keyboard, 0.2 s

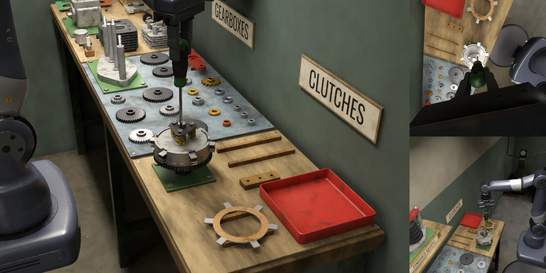R -48 400 1017, -1 100 -1, -52 -1 -85, 31. Base. Camera 715, 0 51 86, 100 0 0

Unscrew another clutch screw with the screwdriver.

> a2 k1 e25 x10
